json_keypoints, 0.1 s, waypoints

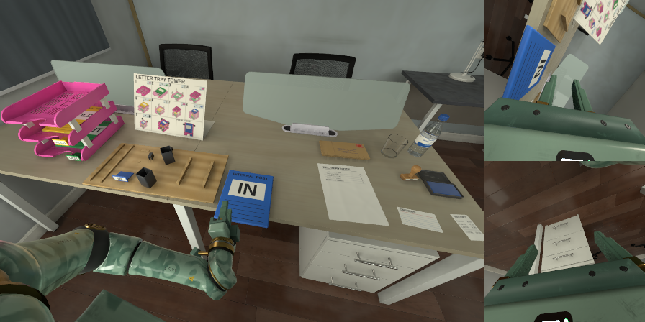R 169 -326 725, 41 0 -91, -2 100 -1, 110. L 446 194 851, 94 30 -14, 5 28 96, 30. Base. Head 20 44. Camera 134 28 1405, 68 25 -69, 34 -94 0
{"right": {"points": [119.7, -326.5, 834.1, 170.3, -391.4, 725.2, 168.3, -261.4, 724.4]}, "left": {"points": [332.8, 158.2, 867.3, 447.5, 200.9, 874.7, 444.8, 187.1, 826.5]}, "base": [0.0, 0.0, 0.000], "head": [0.349, 0.767]}

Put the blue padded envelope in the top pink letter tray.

{"left": {"points": [314.1, 133.1, 809.7, 432.6, 155.4, 831.6, 431.6, 153.3, 781.4]}, "base": [-0.3, -0.1, 0.000], "head": [0.339, 0.781]}
